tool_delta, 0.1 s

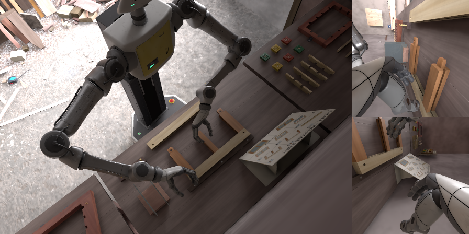R -46 1156 247, 54 62 -57, 73 0 68, 59, tips 12 13 134, 25 88 135, 7 88 135, -11 89 131. L 50 1311 545, 40 64 -66, 84 4 54, 45, tips 14 -20 134, 25 -82 136, 7 -81 136, -11 -82 131. Base. Camera 1388, -7 89 45, 100 8 0

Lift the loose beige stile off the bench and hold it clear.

R500500500500500500501t500500500m500500500r500500500 L507491482513500512504t500501500i500499500m499499500r500499500 B500500500
